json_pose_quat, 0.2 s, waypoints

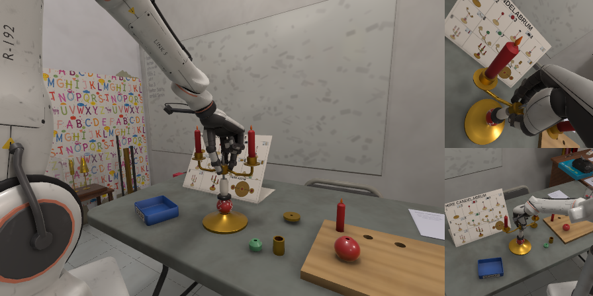R 543 279 196, 3 -11 -99, 94 34 -1, 22, tips 21 43 176, 34 87 178, 8 87 178, -14 57 87, -30 57 78. Base. Camera 127 -311 378, 57 81 -16, 81 -58 -3
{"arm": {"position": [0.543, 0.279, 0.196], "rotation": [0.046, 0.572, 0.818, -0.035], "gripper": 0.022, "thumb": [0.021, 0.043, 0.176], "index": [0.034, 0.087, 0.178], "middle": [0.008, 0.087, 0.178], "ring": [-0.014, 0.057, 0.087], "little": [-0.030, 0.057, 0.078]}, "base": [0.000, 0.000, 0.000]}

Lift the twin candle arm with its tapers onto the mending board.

{"arm": {"position": [0.544, 0.279, 0.243], "gripper": 0.008, "thumb": [0.023, 0.064, 0.170], "index": [0.032, 0.077, 0.174], "middle": [0.008, 0.078, 0.174], "ring": [-0.015, 0.058, 0.083], "little": [-0.030, 0.058, 0.076]}}
